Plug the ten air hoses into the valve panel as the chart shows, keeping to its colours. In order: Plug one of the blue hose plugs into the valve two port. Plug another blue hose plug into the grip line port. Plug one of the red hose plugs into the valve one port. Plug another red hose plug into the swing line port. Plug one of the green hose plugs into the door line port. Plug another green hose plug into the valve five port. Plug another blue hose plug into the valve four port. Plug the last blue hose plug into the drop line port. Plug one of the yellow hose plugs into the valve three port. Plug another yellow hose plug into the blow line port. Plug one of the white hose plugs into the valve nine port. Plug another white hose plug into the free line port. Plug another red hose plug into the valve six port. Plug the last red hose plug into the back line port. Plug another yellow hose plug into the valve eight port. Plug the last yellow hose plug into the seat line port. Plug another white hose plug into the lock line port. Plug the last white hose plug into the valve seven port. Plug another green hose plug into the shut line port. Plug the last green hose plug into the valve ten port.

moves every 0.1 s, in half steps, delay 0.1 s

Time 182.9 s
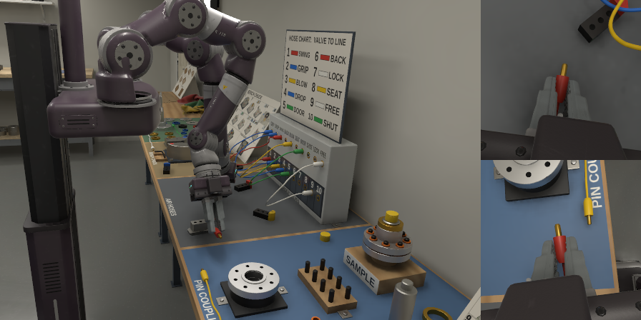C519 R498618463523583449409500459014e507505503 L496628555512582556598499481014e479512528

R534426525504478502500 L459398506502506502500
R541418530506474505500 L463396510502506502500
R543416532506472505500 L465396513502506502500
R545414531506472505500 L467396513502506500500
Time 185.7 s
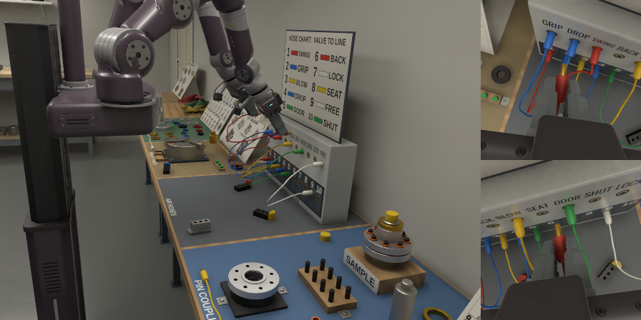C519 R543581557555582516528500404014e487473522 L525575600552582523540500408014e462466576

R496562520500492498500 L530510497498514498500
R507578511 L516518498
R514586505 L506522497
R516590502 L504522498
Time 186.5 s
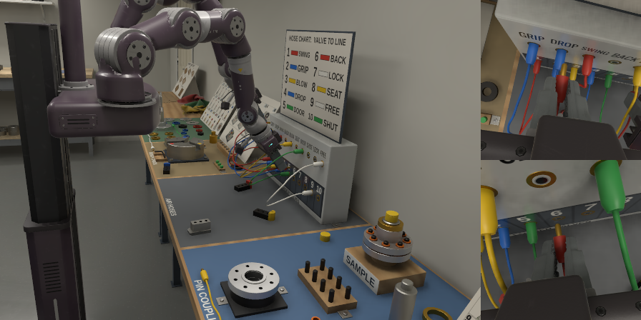C519 R547615561555582518531500405014e495505530 L530583600554582520535499406014e467474579

R506538499 L500510500
R502518498
hold
hold
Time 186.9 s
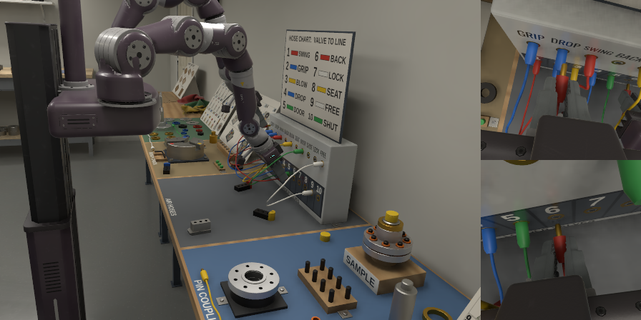C519 R548621562555582518531500405014e496510530 L531585600554582520535499406014e468475579

hold
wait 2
R498498496 L498498496
hold
R498498496 L498496496
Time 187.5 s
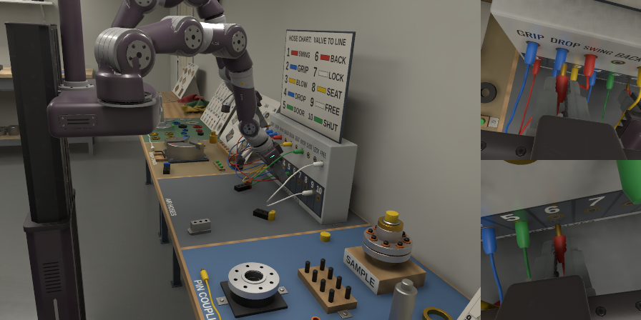C519 R548621562555582518531500405014e496510530 L531585600554582520535499406014e468475579

hold
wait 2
R500498498
R504498500500498500500
R508500503
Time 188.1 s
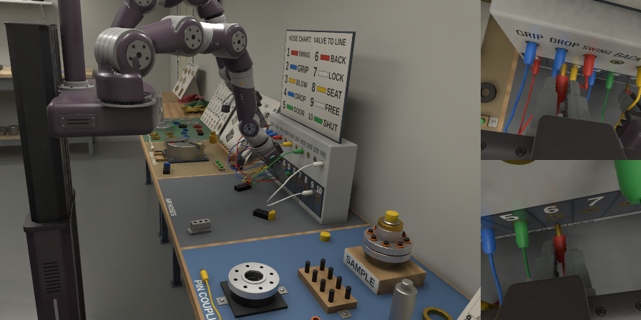C519 R548621561555582518531500405014e496510530 L531585600554582520535499406014e468475579

R510498503
R510498503
R508498501
R508498501
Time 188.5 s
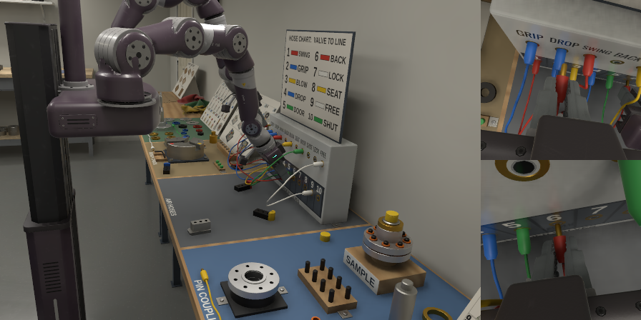C519 R550621563555582518532500405014e497511530 L531585600554582520535499406014e468475579

R510496503
R512496503
R514496503
R518496504
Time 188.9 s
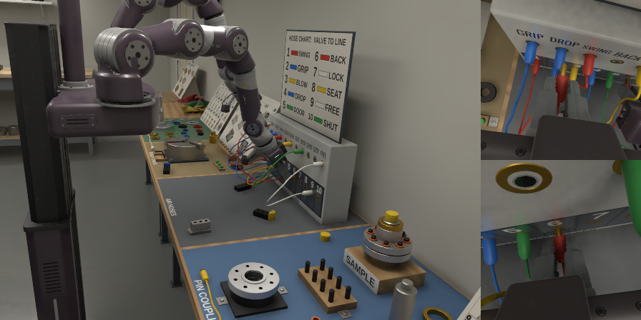C519 R552621563554582518532500405014e498512529 L530585600554582520535499406014e468475579

R516494504
R518494506
R520494506
R522494506
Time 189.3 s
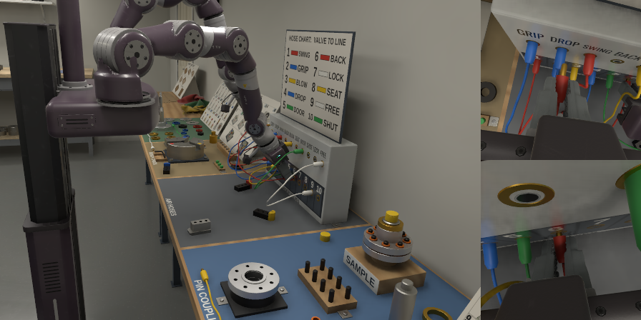C519 R553621563553583518532500405014e498513529 L530584600555582520535499406014e468476579

R524494506
R525494508
R527494509
R522494506
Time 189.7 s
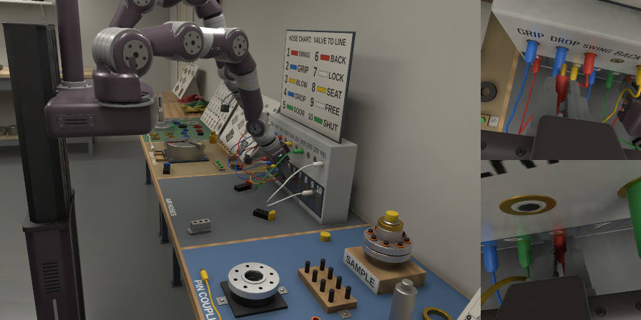C519 R554621564553583518532500405014e499513529 L530584600555582520535499406014e468476579

R525492508
R527492509
R529492509
R533490509
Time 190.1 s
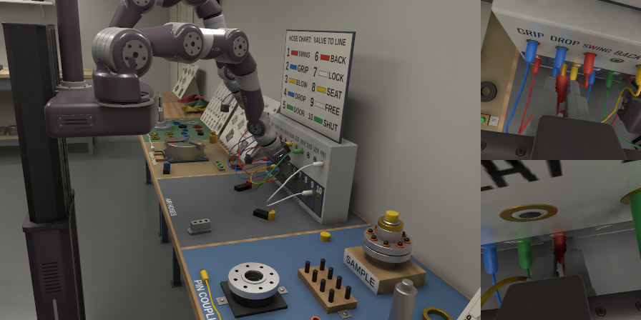C519 R554621564552583517532499405014e499514529 L530584600555581520535499406014e468476579

R535490511
R535490511
R504502498500500500500
hold
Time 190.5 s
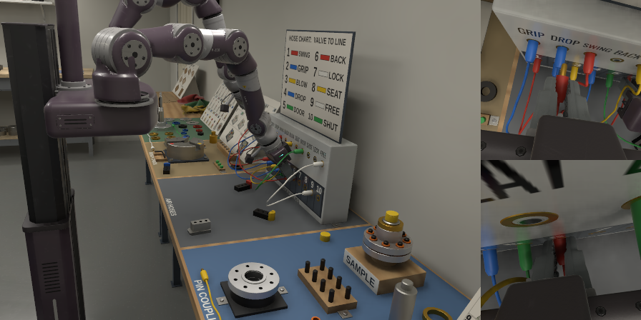C519 R554621564552584517532499405014e499514529 L530584600555581520535499406014e468476579

hold
hold
hold
hold
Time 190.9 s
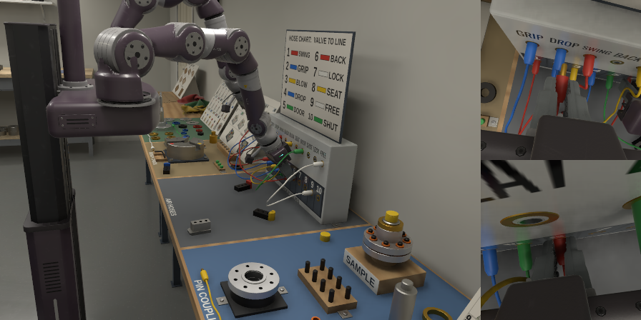C519 R554621564552584517532499405014e499513529 L531585600554582520535499406014e468476579

R500500498
R498500498
R496500498
hold
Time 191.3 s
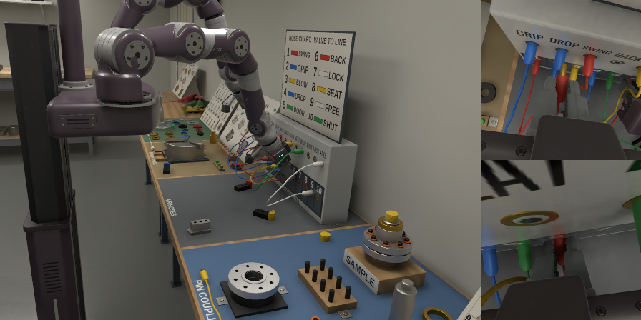C519 R554621564552583517532499405014e498513529 L531585600554582520535499406014e468475579

hold
hold
R496500496500498502516
hold
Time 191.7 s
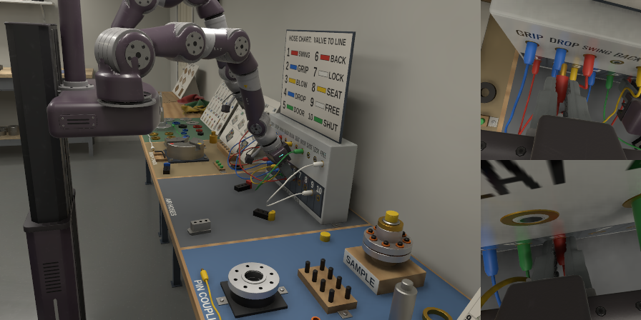C519 R554621564552584517532499405028e498513529 L531585600554582520535499406014e468475579

hold
hold
hold
R498490498
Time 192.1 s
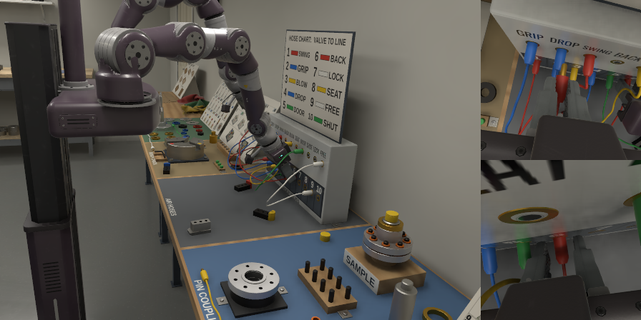C519 R554621564552584517533499406030e499513529 L531585600554582520535499406014e468475579

R494480495
R490458495
R485436492
R479412490
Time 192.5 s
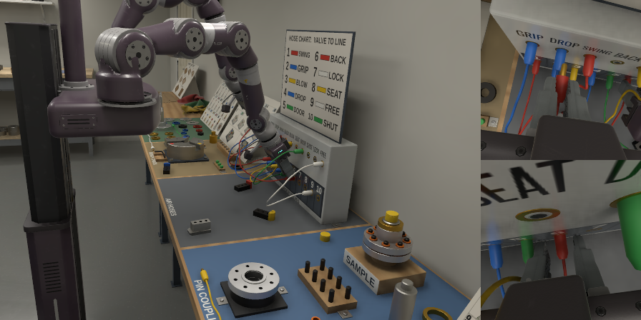C519 R552614563552584517533499406030e497505529 L531585600554582520535499406014e468475579

R475396488
R471392485 L499498494
R471396483 L503500488
R476402474 L511502471
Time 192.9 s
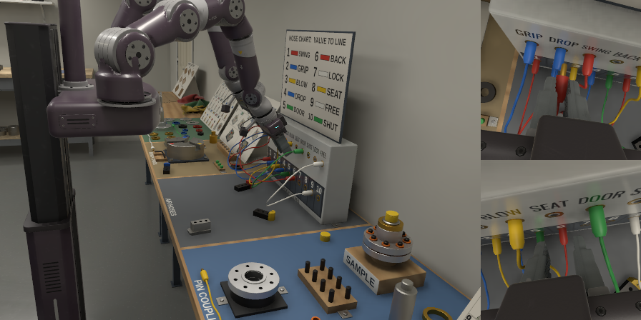C519 R547592561552583518533500406030e492484525 L531585599554582520535499406014e468476579

R486412460 L521506452
R504428438500502500500 L531512433
R518444419 L535516425
R525458410 L530526437502502500500
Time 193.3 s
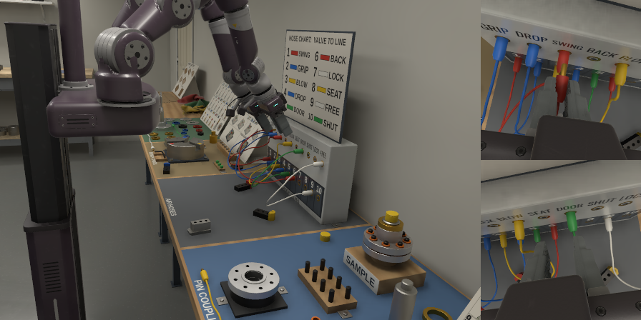C519 R547576550552583518533500405030e489469515 L537588587554582520535500406014e473478571

R527466412500500502500 L524532458
R519476431 L514528481
R513484453 L506518497
R504492476 L500508502
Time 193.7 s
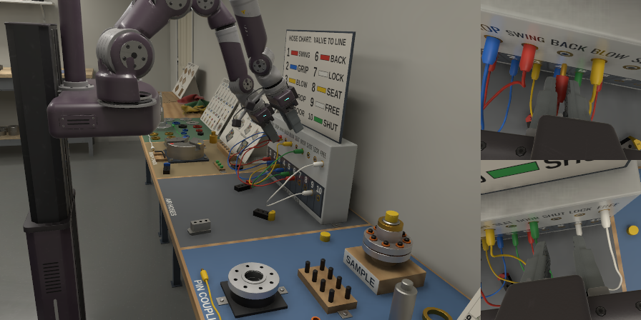C519 R552571536552584518533500406030e490464505 L541594581554582520534500406014e478484567

hold
hold
L498498500
hold
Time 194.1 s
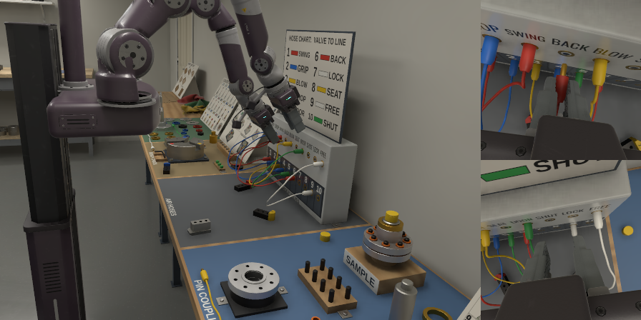C519 R553571535552584518533500405030e491464504 L541594581554582520534500406014e478484567

hold
hold
R496498500 L496498502
hold
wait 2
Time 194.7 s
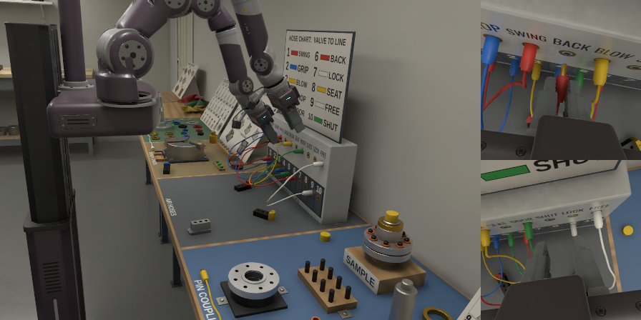C519 R552571535552584518533500405030e490464504 L541594582554582520534500406014e478484568

L500498500500500498500
L504498500500502496500
L508498501
L508498503
L508498503
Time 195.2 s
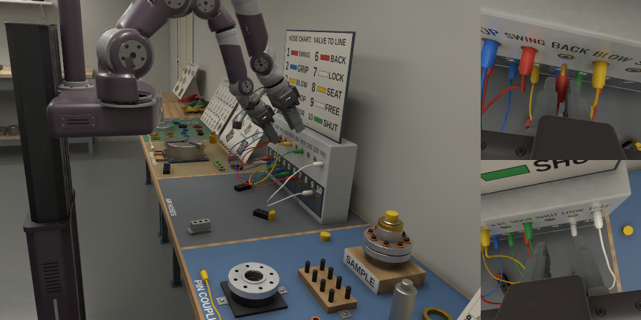C519 R552571535552584518533500405030e490464504 L542594582556581520533500406014e478485568

L510498503
L510498503
L508496503
L508496503
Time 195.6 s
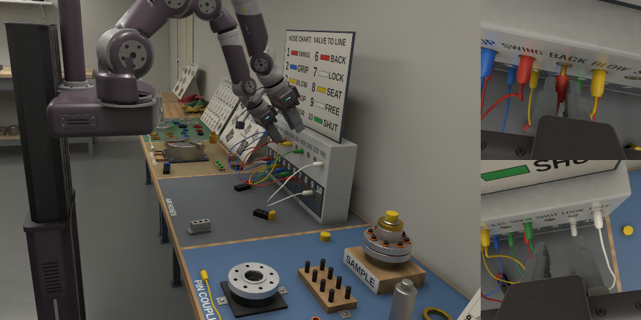C519 R552571535552584518533500405030e490464504 L544594583556581519533500406014e479486568

L512496505500500498500
L514494505
L516494506
L516494506
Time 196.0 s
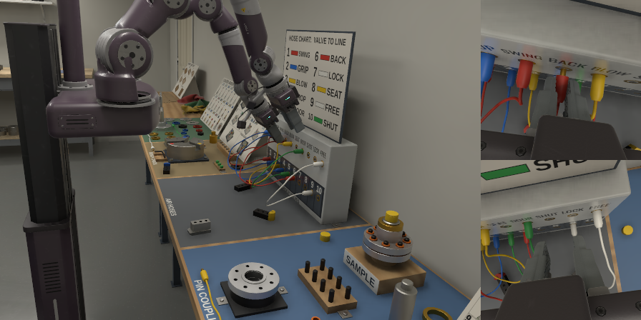C519 R552571535552584518533500405030e491464504 L546594583555581519533500406014e480486569

L516494506
L516494506
L517494508
L521494508
